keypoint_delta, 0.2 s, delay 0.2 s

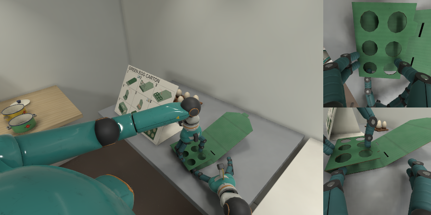R 168 622 519, -7 31 95, 98 -13 11, 126, tips 0 -75 145, 12 74 147, -12 74 147. L 90 596 571, 4 100 4, 91 -5 41, 74, tips 0 46 146, 12 -45 147, -12 -45 147. Base. Camera 644, -3 54 84, 100 6 0

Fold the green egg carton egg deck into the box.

R500500500500501500500500500t500500501i500500500m500500500 L497500499498500498507501502t500500500i500499500m500499500
